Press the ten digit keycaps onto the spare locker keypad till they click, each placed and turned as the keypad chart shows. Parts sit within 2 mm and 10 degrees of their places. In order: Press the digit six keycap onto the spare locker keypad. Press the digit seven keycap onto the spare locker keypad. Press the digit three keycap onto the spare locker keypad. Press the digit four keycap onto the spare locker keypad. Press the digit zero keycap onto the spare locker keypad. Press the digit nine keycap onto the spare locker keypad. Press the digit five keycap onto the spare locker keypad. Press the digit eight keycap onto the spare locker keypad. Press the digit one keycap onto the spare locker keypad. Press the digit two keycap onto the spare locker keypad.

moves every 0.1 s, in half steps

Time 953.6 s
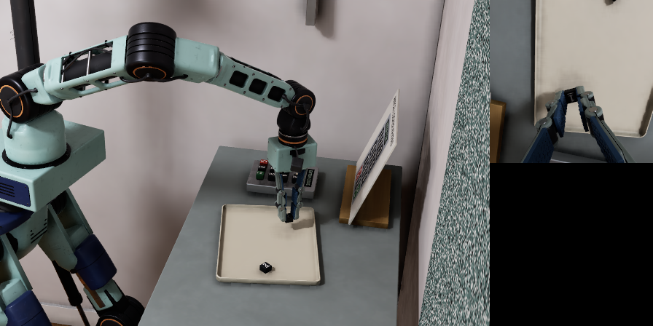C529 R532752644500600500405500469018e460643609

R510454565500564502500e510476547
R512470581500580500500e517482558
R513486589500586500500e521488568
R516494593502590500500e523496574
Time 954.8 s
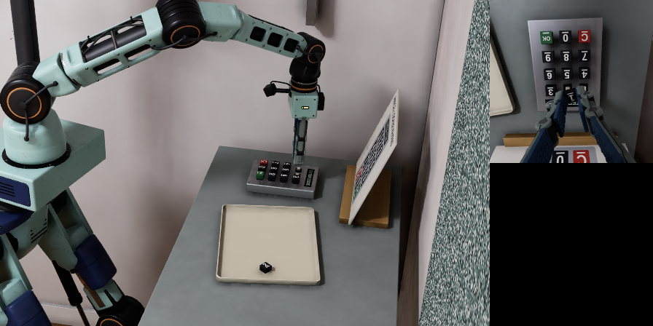C529 R541746699499600500501500600018e471644655

R506520533500534498500
R504516514502518498500
R501512506
hold
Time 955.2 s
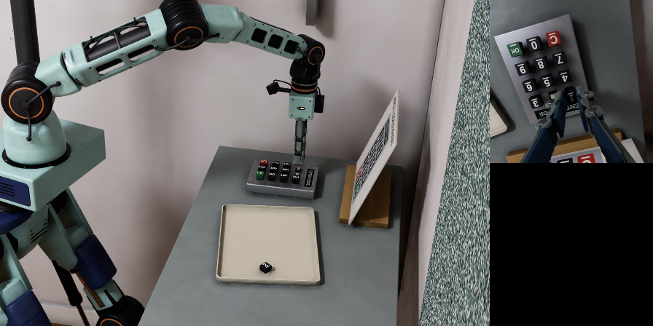C529 R541750703500600500517500598018e472647659

hold
hold
R500504498
R499506496
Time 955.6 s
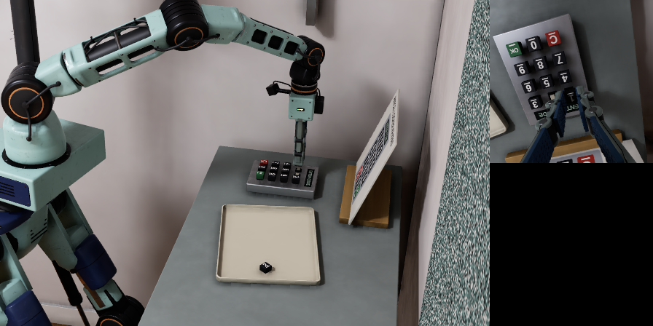C529 R541750703500600500517500599018e472647659

R501508494
R501506496
R500508498
R500510500
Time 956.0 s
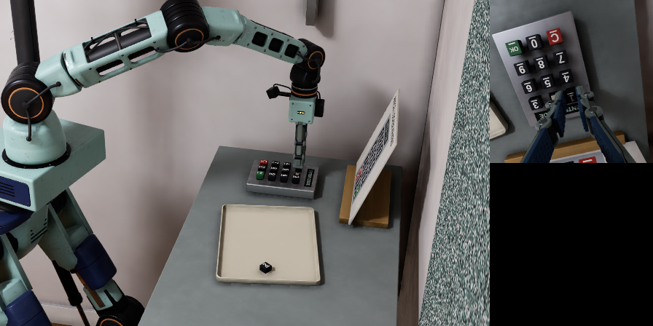C529 R542752702500600500517500599018e473647659

R500512500
R500512500
R500512500
R500516500
